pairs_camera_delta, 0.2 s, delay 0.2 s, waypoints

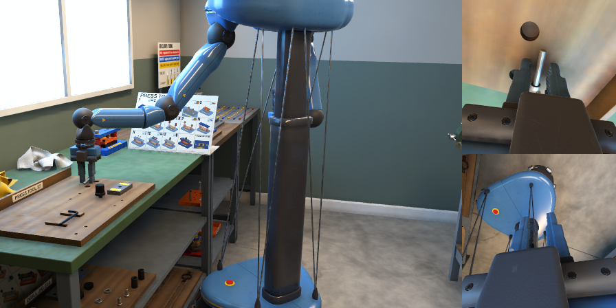R 239 -93 2291, -2 97 24, 92 -7 38, 21. L -524 92 1619, -2 97 24, -100 -4 7, 24. Base. Camera 1376, 2 -97 -24

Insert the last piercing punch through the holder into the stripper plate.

R: position x=+0 y=+0 z=+1 rotation rx=+0.1 ry=+0.0 rz=+0.1 | L: position x=-1 y=+2 z=+1 rotation rx=-0.1 ry=+0.7 rz=+0.0 grip=-24 | base forward=+0 left=+0 turn_left=+0.0
